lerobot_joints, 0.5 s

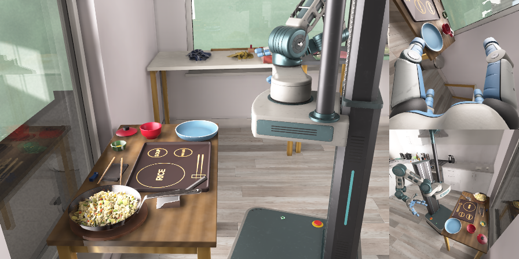R joints 77 52 36 133 -66 53 -38, 213 -351 290, 89 23 -40, 38 -84 38, 160, tips 0 -93 158, 93 0 158, 0 93 158, -93 0 158. Torso joints 544. Base. Camera -70 1269 693, 33 -86 -40, -94 -35 -4
{"j1.pos": 77.4, "j2.pos": 52.2, "j3.pos": 35.9, "j4.pos": 133.1, "j5.pos": -65.6, "j6.pos": 53.5, "j7.pos": -37.8, "grip.pos": 100, "thumb_x.pos": 0.0, "thumb_y.pos": -93.3, "thumb_z.pos": 157.6, "index_x.pos": 93.1, "index_y.pos": 0.0, "index_z.pos": 157.6, "middle_x.pos": 0.0, "middle_y.pos": 93.1, "middle_z.pos": 157.6, "ring_x.pos": -93.1, "ring_y.pos": 0.0, "ring_z.pos": 157.6, "t1.pos": 543.7, "forward.pos": 0.0, "left.pos": 0.0, "turn_left.pos": 0.0}

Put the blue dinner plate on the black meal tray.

{"j1.pos": 77.5, "j2.pos": 52.2, "j3.pos": 35.8, "j4.pos": 133.1, "j5.pos": -65.7, "j6.pos": 53.6, "j7.pos": -37.8, "grip.pos": 100, "thumb_x.pos": 0.0, "thumb_y.pos": -93.3, "thumb_z.pos": 157.6, "index_x.pos": 93.1, "index_y.pos": 0.0, "index_z.pos": 157.6, "middle_x.pos": 0.0, "middle_y.pos": 93.1, "middle_z.pos": 157.6, "ring_x.pos": -93.1, "ring_y.pos": 0.0, "ring_z.pos": 157.6, "t1.pos": 543.7, "forward.pos": 107.5, "left.pos": 8.9, "turn_left.pos": 9.9}
